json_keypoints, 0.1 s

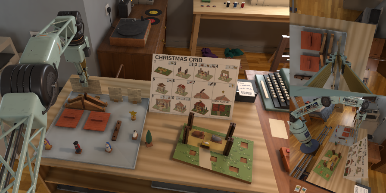R 1089 199 120, 0 0 -100, 100 0 0, 5. Base. Camera 185 -286 888, 73 13 -67, 16 -99 -2
{"arm": {"points": [1089.2, 199.5, 240.2, 1076.7, 198.9, 120.2, 1101.4, 199.0, 120.2]}, "base": [0.0, 0.0, 0.000]}

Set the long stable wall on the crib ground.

{"arm": {"points": [1086.4, 192.8, 277.3, 1076.2, 192.4, 157.3, 1096.6, 192.4, 157.3]}, "base": [0.0, -0.1, 0.000]}
